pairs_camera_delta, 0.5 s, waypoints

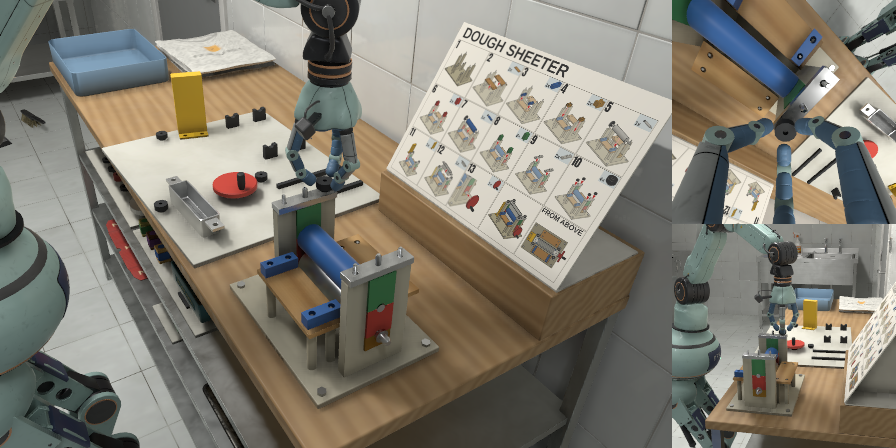R -14 -73 908, -4 83 56, -65 -45 61, 30, tips 0 -23 147, 20 12 146, -20 12 147. Base. Camera 660, 2 -83 -56

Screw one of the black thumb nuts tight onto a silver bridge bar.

position x=+0 y=+7 z=+4 rotation rx=+0.9 ry=-25.4 rz=-17.2 grip=-21 thumb thumb_x=+0 thumb_y=+5 thumb_z=+0 index index_x=-3 index_y=-1 index_z=+0 middle middle_x=+4 middle_y=-2 middle_z=+0
